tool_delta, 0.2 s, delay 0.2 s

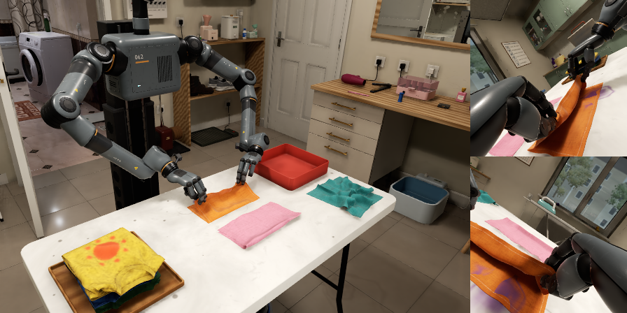R -101 688 1073, 43 88 -19, 69 -46 -57, 0, tips 18 42 122, 24 57 124, 6 54 123, -14 43 56. L 47 686 1216, -25 79 -55, 14 60 79, 0, tips 17 -44 121, 24 -56 125, 6 -53 123, -14 -43 56. Base. Camera 735, 2 43 90, 100 -4 0

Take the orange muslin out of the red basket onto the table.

R500488506494500500500t502515494i499493497m500493497r500500500 L506511506498501509500t502490496i499509496m500506497r500500500 B500500500
